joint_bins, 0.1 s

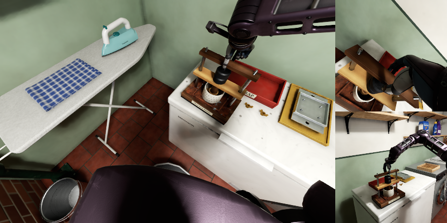R joints 127 25 -127 105 80 -70 104, 540 -96 248, 0 0 -100, 90 -43 0, 36, tips 13 15 105, 20 64 105, 5 64 105, -8 34 56, -18 33 50. Torso joints 699. Base. Head 15 60. Camera 115 16 553, 47 13 -87, 27 -96 0

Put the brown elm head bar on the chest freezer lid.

128 128 128 128 128 128 128 90 128 129 128 128 126 128 128 126 128 128 128 128 128 128 128 128 128 128 128 128 128
